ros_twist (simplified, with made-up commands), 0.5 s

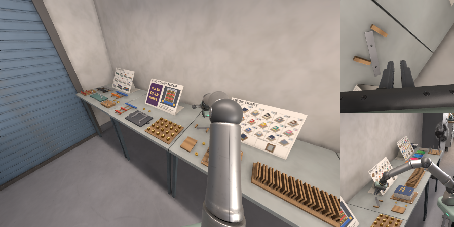R 723 -242 135, 47 -19 -86, 87 -2 49, 12. Base. Head -9 34. Camera 20 136 654, 82 -12 -56, -15 -99 0

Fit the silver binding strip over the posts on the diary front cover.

twist: {linear: {x: -0.005, y: -0.006, z: -0.004}, angular: {x: 0.00, y: 0.01, z: -0.01}}
gripper: {position: 0.012}
cmd_vel: {linear: {x: 0.000, y: 0.000}, angular: {z: 0.000}}
head: {pan: 0.00, tilt: 0.00}
